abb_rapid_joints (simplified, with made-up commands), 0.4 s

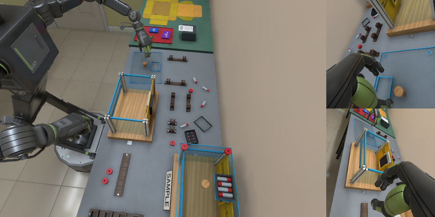R joints 75 85 -61 109 121 -72 -43, 393 -322 311, 3 8 -100, 42 90 9, 25, tips 15 27 124, 24 66 125, 6 67 125, -10 40 66, -21 39 60. L joints 86 69 -105 84 120 -43 -50, 505 362 125, 0 -1 -100, -65 76 -1, 59, tips 15 -10 124, 24 -83 125, 6 -84 125, -10 -40 66, -22 -39 59. Torso joints 451. Base. Camera 701 -570 892, -3 55 -83, 100 9 3
T_ROB_R: MoveAbsJ [75.0,85.2,-61.2,108.6,121.3,-71.8,-42.8], v10, fine, tool0;
T_ROB_R: g_MoveTo 24.6;
T_ROB_R: Set_thumb [15.1,26.8,124.5];
T_ROB_R: Set_index [23.8,66.2,125.1];
T_ROB_R: Set_middle [6.4,66.6,125.5];
T_ROB_R: Set_ring [-9.8,40.1,66.0];
T_ROB_R: Set_little [-21.0,39.4,59.7];
T_ROB_L: MoveAbsJ [86.3,68.5,-105.4,84.1,120.3,-42.6,-50.5], v10, fine, tool0;
T_ROB_L: g_MoveTo 59.0;
T_ROB_L: Set_thumb [14.9,-9.6,124.1];
T_ROB_L: Set_index [23.7,-83.3,125.3];
T_ROB_L: Set_middle [6.4,-83.7,125.2];
T_ROB_L: Set_ring [-9.8,-39.8,65.8];
T_ROB_L: Set_little [-21.7,-39.1,59.3];
Set_torso [451.1];
Set_base [0.0,0.0,0.0];

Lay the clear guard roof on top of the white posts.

T_ROB_R: MoveAbsJ [75.1,85.3,-61.2,108.7,121.4,-71.8,-42.8], v10, fine, tool0;
T_ROB_R: g_MoveTo 24.7;
T_ROB_R: Set_thumb [15.2,26.1,124.4];
T_ROB_R: Set_ring [-9.8,40.1,65.9];
T_ROB_R: Set_little [-20.7,39.5,59.8];
T_ROB_L: MoveAbsJ [77.1,64.5,-102.2,76.5,126.6,-42.1,-64.3], v150, fine, tool0;
T_ROB_L: g_MoveTo 59.2;
T_ROB_L: Set_thumb [15.0,-9.7,124.1];
T_ROB_L: Set_index [23.6,-84.1,125.1];
T_ROB_L: Set_middle [6.1,-83.7,125.2];
T_ROB_L: Set_little [-21.5,-39.1,59.3];
